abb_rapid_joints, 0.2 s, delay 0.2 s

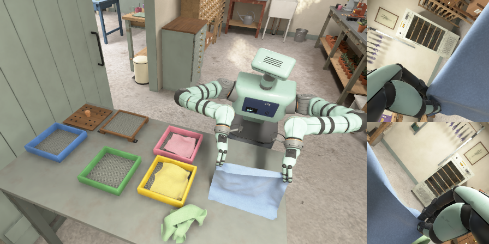R joints 103 62 -60 100 76 -84 81, 683 -136 199, 34 1 -94, 93 14 33, 0, tips 13 36 102, 18 46 105, 4 46 104. L joints 124 57 -84 95 82 -86 83, 684 114 214, 34 24 -91, -93 21 -29, 0, tips 13 -32 106, 18 -43 106, 3 -39 106. Torso joints 112. Base. Camera 1267 -119 858, -74 -22 -63, -32 94 4
T_ROB_R: MoveAbsJ [103.3,61.5,-60.1,99.5,76.3,-84.2,81.3], vmax, fine, tool0;
T_ROB_R: g_MoveTo 0.0;
T_ROB_R: Set_thumb [12.7,35.9,102.2];
T_ROB_R: Set_index [18.4,45.8,104.8];
T_ROB_R: Set_middle [3.9,46.1,103.5];
T_ROB_L: MoveAbsJ [123.9,56.6,-84.3,95.1,81.7,-85.9,82.6], vmax, fine, tool0;
T_ROB_L: g_MoveTo 0.0;
T_ROB_L: Set_thumb [12.7,-31.8,105.6];
T_ROB_L: Set_index [18.5,-42.6,105.7];
T_ROB_L: Set_middle [2.6,-39.1,105.7];
Set_torso [112.3];
Set_base [0.0,0.0,0.0];

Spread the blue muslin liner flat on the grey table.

T_ROB_R: MoveAbsJ [100.7,63.9,-60.7,106.8,75.0,-85.9,86.7], vmax, fine, tool0;
T_ROB_R: Set_thumb [14.1,43.0,99.4];
T_ROB_R: Set_index [17.4,38.4,101.9];
T_ROB_R: Set_middle [3.9,46.2,103.1];
T_ROB_L: MoveAbsJ [122.9,58.4,-85.4,102.4,80.8,-88.5,89.1], vmax, fine, tool0;
T_ROB_L: g_MoveTo 0.4;
T_ROB_L: Set_thumb [13.9,-50.1,98.9];
T_ROB_L: Set_index [16.7,-31.3,100.9];
T_ROB_L: Set_middle [4.3,-34.0,102.8];
Set_base [-0.2,-0.2,0.0];
